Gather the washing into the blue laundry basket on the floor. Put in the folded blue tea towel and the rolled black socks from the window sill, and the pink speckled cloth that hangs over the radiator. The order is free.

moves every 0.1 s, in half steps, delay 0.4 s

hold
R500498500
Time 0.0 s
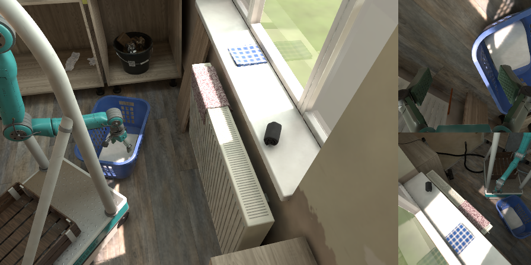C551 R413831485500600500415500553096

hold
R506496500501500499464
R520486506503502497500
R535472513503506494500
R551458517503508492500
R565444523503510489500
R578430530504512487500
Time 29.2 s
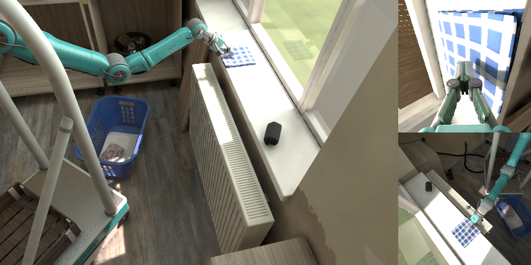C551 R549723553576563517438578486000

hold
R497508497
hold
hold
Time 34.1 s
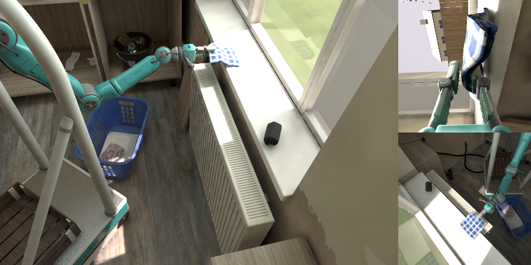C551 R525718548597501522499600500016

hold
hold
hold
hold
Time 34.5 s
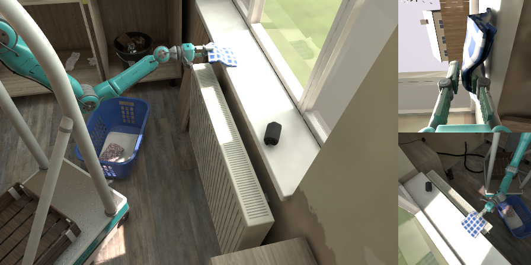C551 R524717547597501522499600500016

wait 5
R492482497501500496500
R482462496504498493500
R463448494506496492500
R442442493507494490500
R414450489509492489500
R391460486507490490500
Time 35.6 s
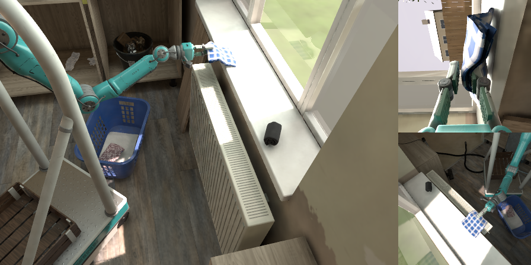C551 R523715547597499523501600501016

R380482486506488494500
R378506491503488497500
R385534506499484501500
R394554523496482507500
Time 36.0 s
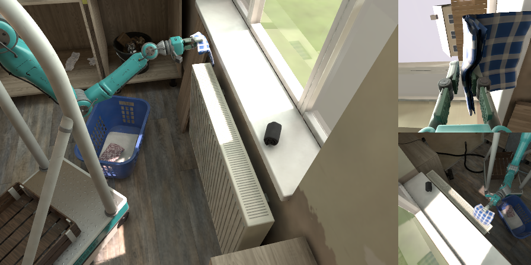C551 R507704546596491527507600506016

R402570535491480511500
R408578540490480513500
R411584540490480513500
R412586539487478513500
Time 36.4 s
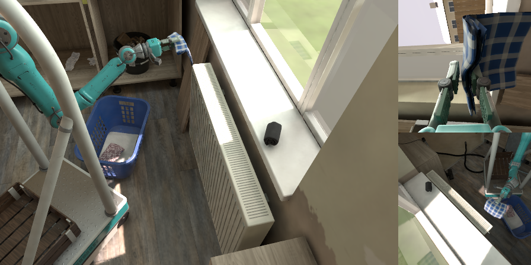C551 R482708546592492537506600507016

R412588536486478514500
R412588533486480514500
R411590529486480514500
R411592526486478514500
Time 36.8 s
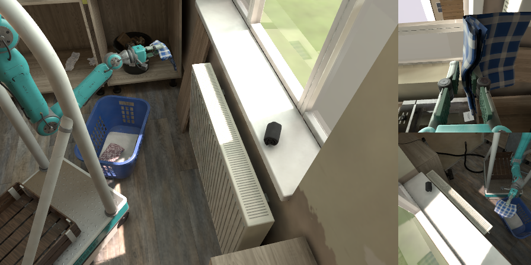C551 R461725555586503550497600500016

R411592521486478514500
R408592515484478513500
R408592509484478513500
R408594504483480514500
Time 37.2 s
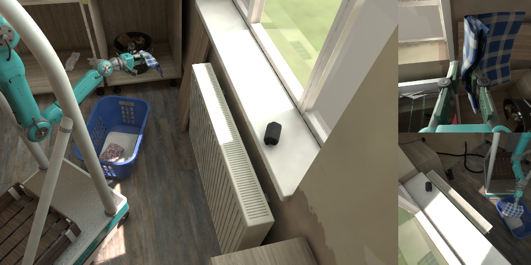C551 R442744562577517561487598488016

R408594498483480514500
R408592492482478513500
R408592487483478511500
R408594481483480511500
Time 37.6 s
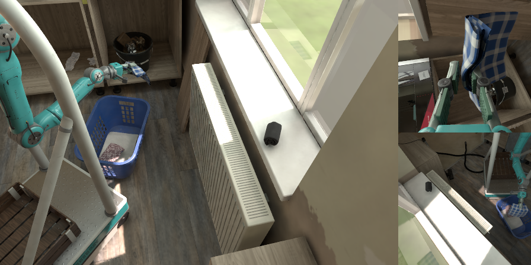C551 R422764565565531570481595475016

R411596475482480513500
R415594471480480511500
R418596463480480511500
R421598460479482513500
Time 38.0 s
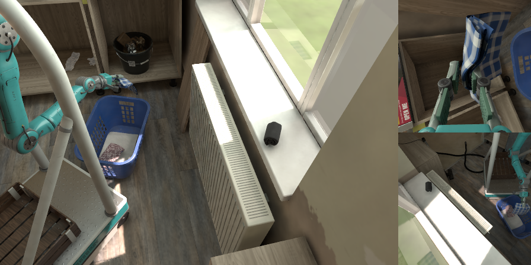C551 R400786563549547573478588458016

R427602457479482513500
R431604456477482511500
R441608454477486511500
R452612460477488511500
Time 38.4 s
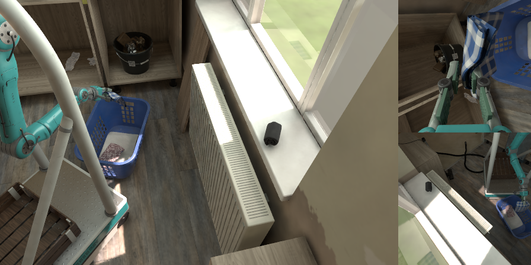C551 R384804557536560571478580444016

R471618473476492510500
R486622486476496510500
R496624493474498511500
R499624496472500511500
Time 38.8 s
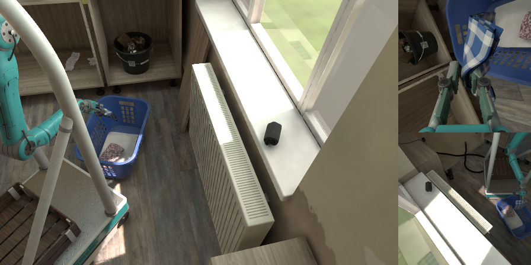C551 R370827548523573564479568430016

R499622496470502510500
R499616493470500510500
R499598493470500510500
R499580490473502510500
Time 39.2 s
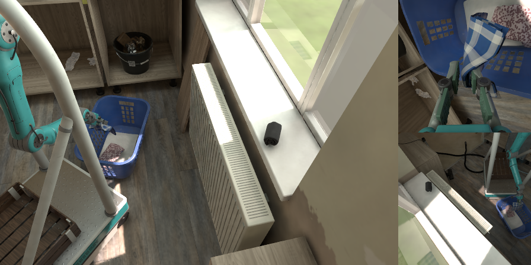C551 R367859546514587547476549416016

R497558489477502508500
R499538490483500506540
R500518494491500503540
R500504497496500501540
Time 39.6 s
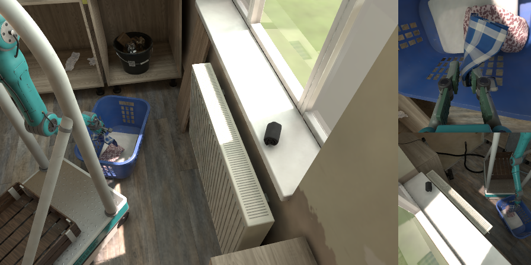C551 R367879545509595530473531409016

R500498497499500501540
R500496500500500500540
R499498499500500500540
R499498499500500500537
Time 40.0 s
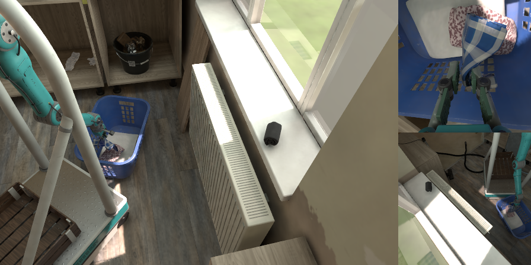C551 R367887543506598520472521406018

hold
hold
hold
hold
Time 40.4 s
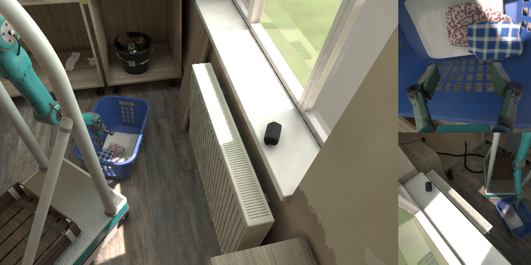C551 R367887543505598520472520406083

hold
hold
hold
hold
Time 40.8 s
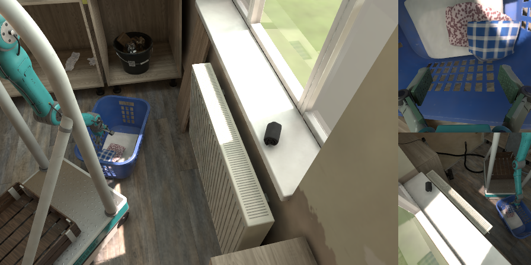C551 R367887543505598520472520406096

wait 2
R506480506507506499500
R510458513513512499500
R520440520514520500500
R534426529517526500500
R551410534520532497500
R565400537521536499500
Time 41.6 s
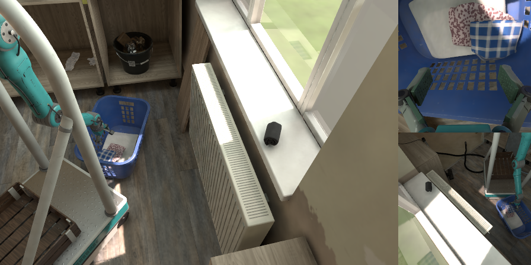C551 R367884544507597523469523408096

R576398537521538499500
R583400533520540500500
R587402526518540499500
R592402522518538499500
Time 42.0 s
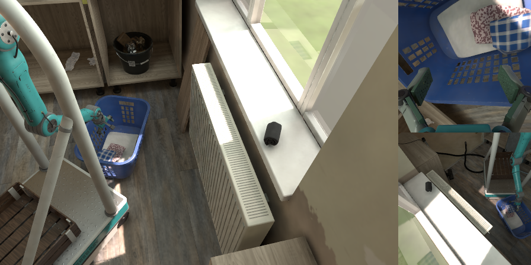C551 R376867551513594533451535420096

R595404513518538499500
R598406508518538499500
R599408501517538497500
R600408494516538499500
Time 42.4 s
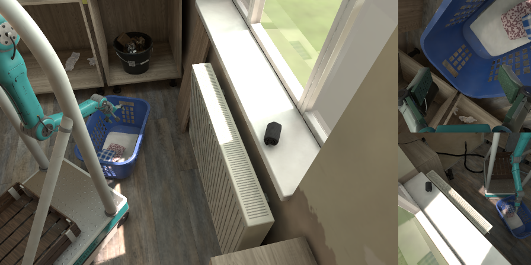C551 R394846557524588541431545443096

R601410488516536499500
R601412480517536497500
R599414472517536497500
R599414467514536497500
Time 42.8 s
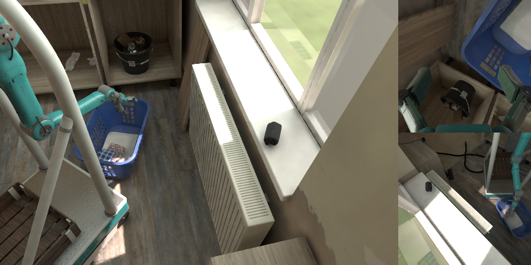C551 R415825558536583544419550471096

R598414460514536497500
R595416454516536496500
R594418447516536496500
R592418443516536496500
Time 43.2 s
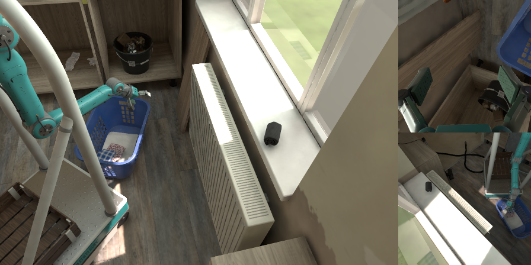C551 R437807553548577543415553500096

R590418437516534496500
R584420431514534494500
R581422426514534494500
R581422423516534496500
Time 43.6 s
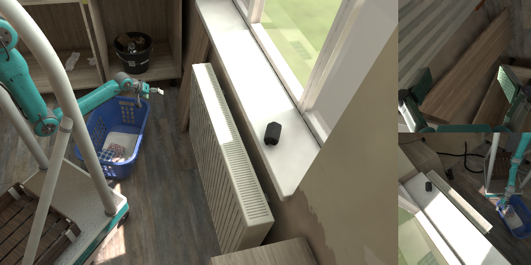C551 R457788543560571537420553528096

R577424419516534496500
R574424416514536494500
R571426413516536496500
R570428409516534496500
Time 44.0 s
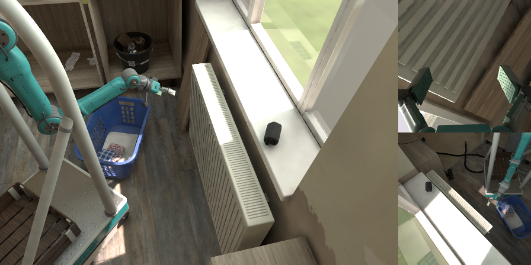C551 R475771528570565529431550553096

R569430404516534496500
R566432404516536496500
R564434403516536496500
R566436401516534496500
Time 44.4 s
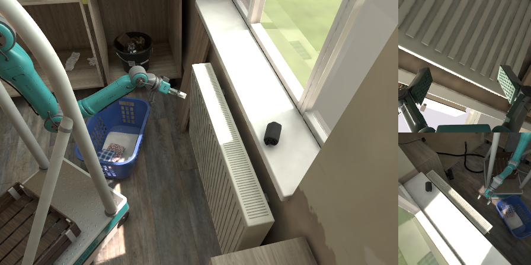C551 R491755509577561518449544574096

R566440399517534497500
R566442399516536499500
R567442400517536500500
R569444402517534500500
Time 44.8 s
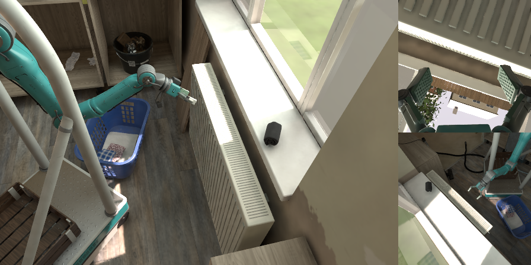C551 R507739486582557503474533591096

R573446403517534500500
R577448407517534503500
R583448410517532506500
R587448417517532509500
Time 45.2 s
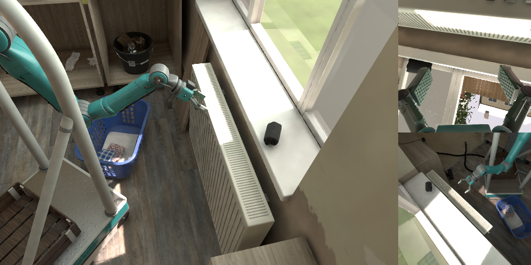C551 R520728466582557490496522597096

R591448427518532510500
R592448440518530513500
R582454458515526516500
R569458476513520516500
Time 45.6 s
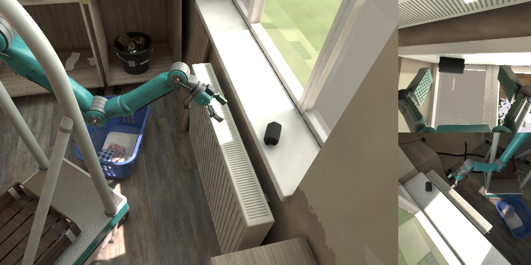C551 R537717446576561478520509598096

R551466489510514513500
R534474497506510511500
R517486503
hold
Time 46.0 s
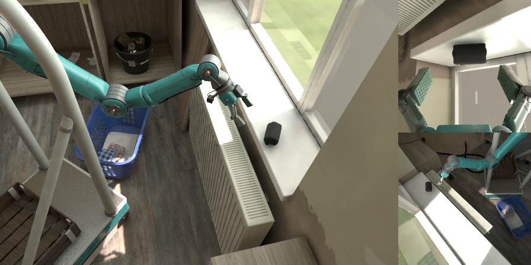C551 R556707435564572472540500592096

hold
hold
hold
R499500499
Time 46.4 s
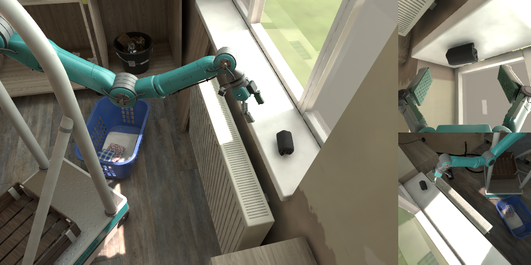C551 R563703434557577471546500589096

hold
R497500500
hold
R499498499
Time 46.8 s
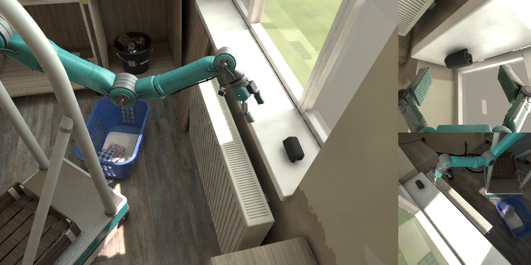C551 R563703434557577471546500589096

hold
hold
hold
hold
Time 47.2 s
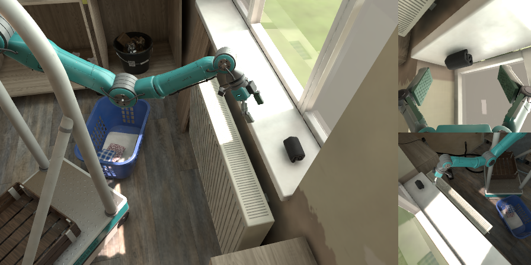C551 R563703434557577471546500589096

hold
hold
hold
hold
